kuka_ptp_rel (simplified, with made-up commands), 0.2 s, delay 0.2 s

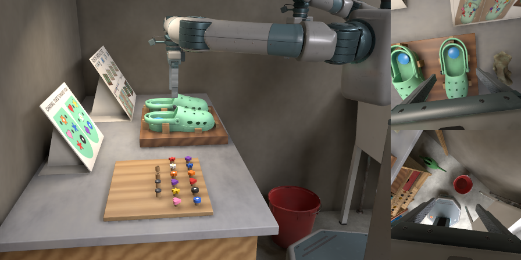R joints 99 33 -78 116 -76 102 -96, 507 -124 248, 0 0 -100, 0 -100 0, 128. L joints 96 55 -95 83 -88 90 -92, 664 447 132, 1 2 -100, 87 -49 0, 126. Torso joints 651. Base. Camera -581 1276 501, 75 -57 -34, -60 -80 0

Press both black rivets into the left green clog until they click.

; hold
